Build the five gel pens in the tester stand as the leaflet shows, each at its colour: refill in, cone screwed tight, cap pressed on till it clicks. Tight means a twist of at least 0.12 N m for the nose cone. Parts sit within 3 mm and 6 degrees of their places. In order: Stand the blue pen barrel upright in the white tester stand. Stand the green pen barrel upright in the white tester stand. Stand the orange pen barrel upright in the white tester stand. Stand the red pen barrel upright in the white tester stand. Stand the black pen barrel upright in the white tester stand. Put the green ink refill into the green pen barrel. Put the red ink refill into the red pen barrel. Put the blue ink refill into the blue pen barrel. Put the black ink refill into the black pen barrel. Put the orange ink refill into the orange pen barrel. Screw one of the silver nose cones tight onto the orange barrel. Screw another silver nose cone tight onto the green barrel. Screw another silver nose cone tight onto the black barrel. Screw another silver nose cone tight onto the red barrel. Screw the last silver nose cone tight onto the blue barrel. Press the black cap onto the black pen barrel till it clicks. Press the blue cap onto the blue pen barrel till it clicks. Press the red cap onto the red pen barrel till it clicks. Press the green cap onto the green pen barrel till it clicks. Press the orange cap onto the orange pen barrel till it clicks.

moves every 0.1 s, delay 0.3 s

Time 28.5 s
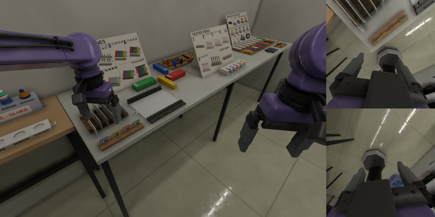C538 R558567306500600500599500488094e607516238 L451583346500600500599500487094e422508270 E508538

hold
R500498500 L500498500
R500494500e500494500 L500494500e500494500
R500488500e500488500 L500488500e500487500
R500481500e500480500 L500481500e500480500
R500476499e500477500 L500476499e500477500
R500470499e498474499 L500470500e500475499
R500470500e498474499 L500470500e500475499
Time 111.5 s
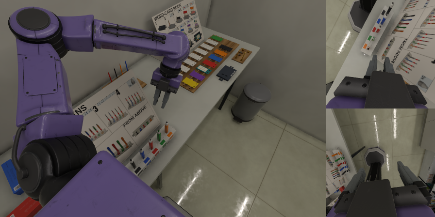C553 R587563274500600500581500442094e597511191 L496614347475593473406483528022e431543339 E536554

L471493557516465512500e508492499
L467496555517465512500e507495499
L463499552517465511500e505498500
L460501550518465511500e504500501
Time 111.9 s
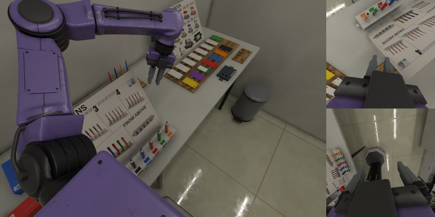C553 R587563274500600500581500442094e598511191 L489608369471593478408467481022e435539338 E536554

L457505547518466510500e502503502
L453508545519466510500e500505503
L449513542519465509500e497508503
L446516539519465509500e495510503
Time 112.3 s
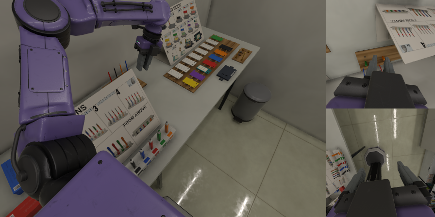C553 R587562274500600500581500442094e598511191 L475607388466593484432464436022e437537338 E536554

L442521534519466508500
L439525528519468507500
L442526520517472506500
L448526512515477505500
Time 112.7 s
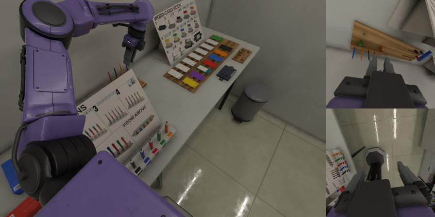C553 R587562274500600500581500442094e598511191 L457611403462592489471476407022e436540339 E536554

L459525506511484504500
L470523502507489502500
L483516500
hold
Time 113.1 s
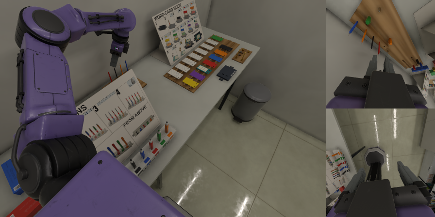C553 R587562274500600500581500442094e598511191 L437620410459591493505495400022e432544339 E536554

L499502500501500501500
L500500500
hold
L500501500
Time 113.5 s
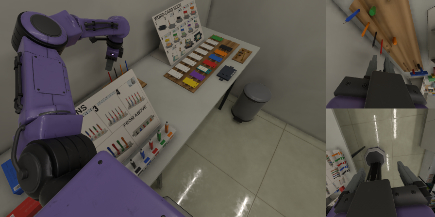C553 R587562274500600500581500442094e598511191 L431626410458591494512500401022e429546339 E536554

L497508499e496505500
L494515499500501499500e494509501
L491520499e494510501
L491520499e496509501
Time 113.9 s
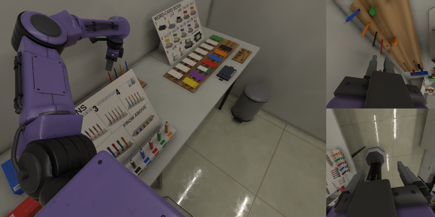C553 R587563274500600500581500442094e598511191 L431626410458590495512500401022e429546339 E536554

L493516499e498506501
L495511499e499504501
Le499503501
hold
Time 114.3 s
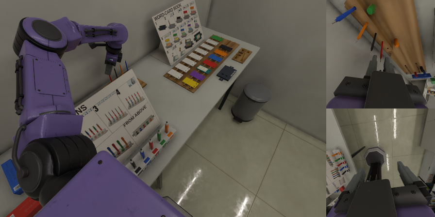C553 R587562274500600500581500442094e598511191 L428633410458591495512500401022e427549339 E536554

hold
hold
L500500500500500500478
hold
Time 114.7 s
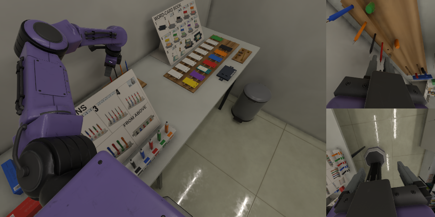C553 R587563274500600500581500442094e598511191 L427635410458591495512500401022e427550339 E536554

hold
hold
L500492500
L500478500
L507466501
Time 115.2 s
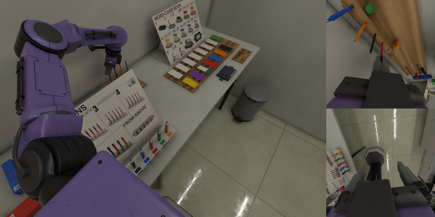C553 R587563274500600500581500442094e598511191 L427635410458591495512500401004e427550339 E536554

L519461503500499500500
L537464504500497500500
L555471505500495500500
L567479502500494500500e544493510
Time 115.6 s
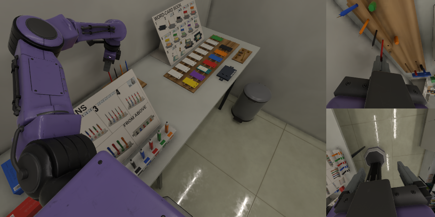C553 R587562274500600500581500442094e598511191 L428627410459591495512500401004e426548338 E536554

L572482497500494500500e545495508
L571483490500494499500
L569483483500493499500
L567483476500493499500
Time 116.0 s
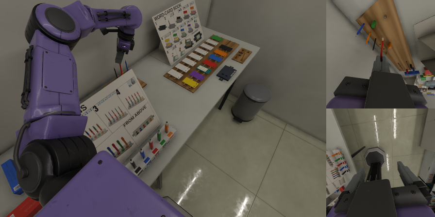C553 R587563274500600500581500442094e597511191 L448616411459591493518501402004e438543340 E536554

L565483469499492499500
L561484461499492499500e524483491
L555485454499492500500e518480488
L548486447500492500500e512476486
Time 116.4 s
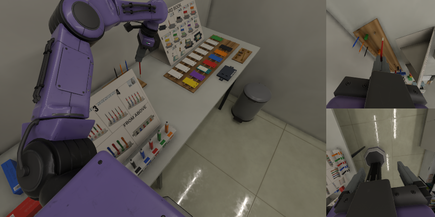C553 R587562274500600500581500442094e598511191 L473610405460591490526501403004e453539341 E536554

L541487441500492500500
L533489435499492499500
L525491431499492499500
L516492428499491500500e490471478
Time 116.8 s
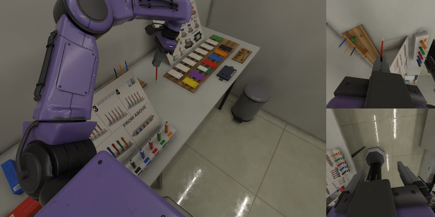C553 R587563274500600500581500442094e597511191 L493605388461591486535501406004e460532337 E536554

L507494426499491500500
L497496426498492500500
L489497426498493500500
L482498428499493500500e471479475
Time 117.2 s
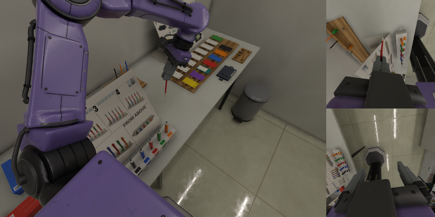C553 R587563274500600500581500442094e597511191 L502602363463591483544501410004e460521329 E536554

L476500431499493500500e467483476
L472501438499494500500e466487477
L471501447498495500500e469490478
L474504458498496501500e474494483
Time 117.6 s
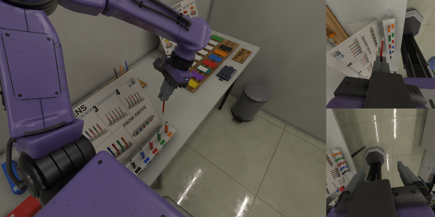C553 R587563274500600500581500442094e598511191 L499601337465591479552501415004e452511320 E536554

L480507469499497501500e482498490
L487508481e489500496
Le494500499
hold
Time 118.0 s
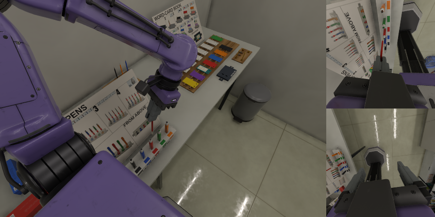C553 R587562274500600500581500442094e598511191 L489602318465591476557501418004e441507312 E536554

L500501500
hold
hold
L500501500501500498500
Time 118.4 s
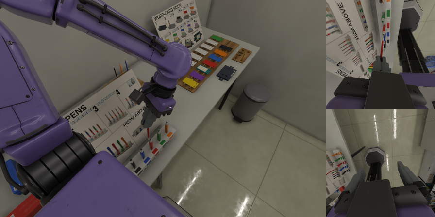C553 R587563274500600500581500442094e598511191 L487603315465591476558501419004e438507310 E536554

L500503500502500495500
L500505500503500495500e486505501
L500505500e491504503
L500505500e498503503
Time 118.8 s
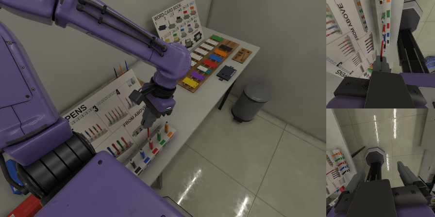C553 R587563274500600500581500442094e598511191 L487604315466591476558500419004e438507310 E536554

L500505500e501501503
L500506500e502501503
L500505500
L500500500
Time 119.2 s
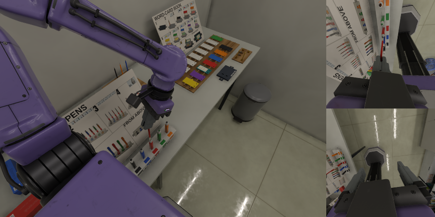C553 R587562274500600500581500442094e598511191 L487606315470593479558500419004e435508311 E536554

hold
hold
hold
hold
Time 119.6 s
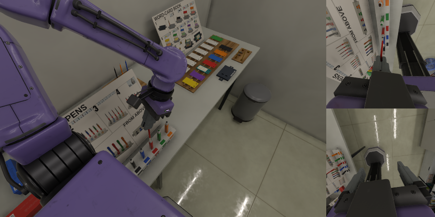C553 R587562274500600500581500442094e598511191 L487606315470593479558500419004e436509312 E536554

hold
hold
L500498500e495502501
L500496500e493504503
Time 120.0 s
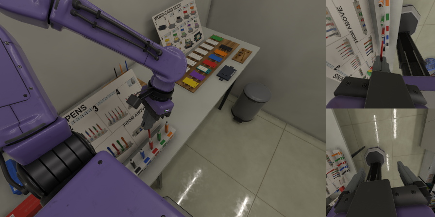C553 R587562274500600500581500442094e598511191 L487606315470593479558500419004e435509312 E536554

L500496501e492505504
L500498501e494506506
L500502501e495507508
L501504500e496507509
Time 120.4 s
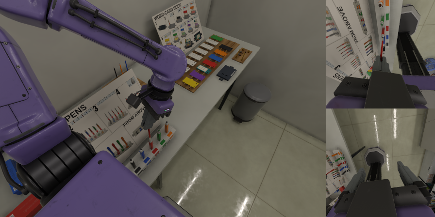C553 R587562274500600500581500442094e598511191 L487605315470593479558500419004e434509312 E536554

L501506500e496507511
L500506500e497507510
L500507500501500499500e498506507
L500506500
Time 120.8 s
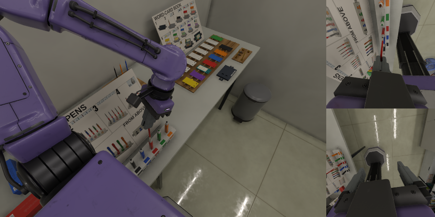C553 R587562274500600500581500442094e597511191 L487606315470593479558500419004e433511315 E536554

L500504500
hold
hold
hold
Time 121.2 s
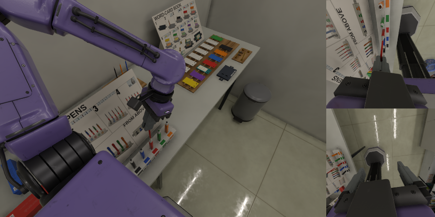C553 R587562274500600500581500442094e598511191 L487608315470593479558500419004e432514317 E536554

L500512500499500501500
L500524500
L500535500e517511519
L500538500e516513520
L500537500e516514519
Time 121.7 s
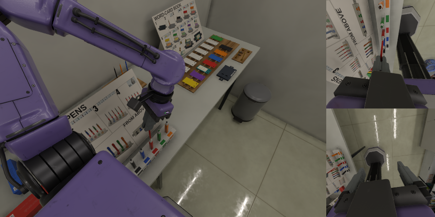C553 R587562274500600500581500442094e598511191 L487609315470593479558500419004e433514318 E536554

L500533500e515512516
L500527500e513511513
L500520499e510508510
L500512499
